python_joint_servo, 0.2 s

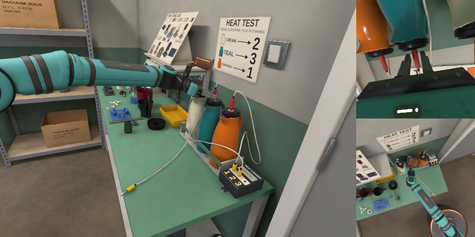R joints 5 21 79 -72 38 83, 1017 -221 284, 68 -66 -33, 70 72 0, 26. Camera 284 -610 552, 71 56 -43, 64 -77 5
arm.servo_j([0.092, 0.368, 1.384, -1.263, 0.669, 1.449])
arm.gripper.move(0.026)

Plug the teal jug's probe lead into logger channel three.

arm.servo_j([0.072, 0.312, 1.434, -1.172, 0.684, 1.347])
